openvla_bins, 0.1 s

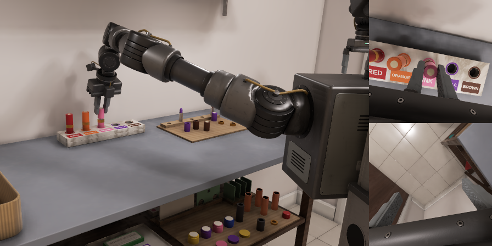R 678 -204 1478, -5 96 29, -98 0 -18, 110. L -303 -47 1370, -25 82 52, 78 -14 60, 23. Base. Camera 460, 5 -96 -29

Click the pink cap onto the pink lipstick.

128 128 128 128 128 128 255 127 131 130 125 128 127 1 128 128 128
